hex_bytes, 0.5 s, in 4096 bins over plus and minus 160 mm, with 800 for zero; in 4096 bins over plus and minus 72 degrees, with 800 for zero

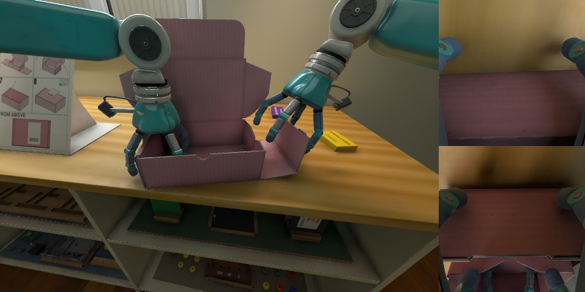R 130 158 316, -41 91 -6, -56 -30 -77, 101, tips 0 -57 124, 57 0 123, 0 57 124, -57 0 124. L -127 207 295, -7 100 -1, -75 -4 66, 113, tips 0 61 123, 62 0 123, 0 -65 124, -63 0 123. Base. Head 0 31. Camera 224, 0 51 86, 100 0 0

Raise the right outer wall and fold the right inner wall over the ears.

8008019A175D75D7FF34D8007EF7EA85E8007F18008557EA7B18007EA8037FD80180080080039680080080080080080080080080080F800802800800800800800
